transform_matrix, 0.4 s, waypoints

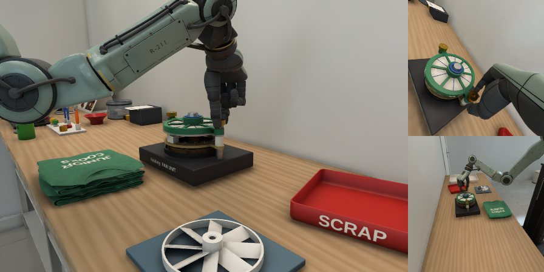R 629 -276 142, 0 0 -100, 94 33 0, 21, tips 20 29 149, 20 85 151, 8 53 89, -13 48 79. Base. Camera 81 -676 269, 75 62 -24, 63 -77 -2
matrix: -0.330 0.944 -0.004 0.629 0.944 0.330 0.000 -0.276 0.001 -0.004 -1.000 0.142; gripper: 0.021; thumb: 0.020 0.029 0.149; index: 0.020 0.085 0.151; middle: 0.008 0.053 0.089; ring: -0.013 0.048 0.079
base: 0.000 0.000 0.000

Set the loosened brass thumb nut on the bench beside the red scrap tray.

matrix: -0.334 0.943 -0.001 0.631 0.943 0.334 -0.001 -0.271 -0.001 -0.002 -1.000 0.142; gripper: 0.020; index: 0.019 0.084 0.150
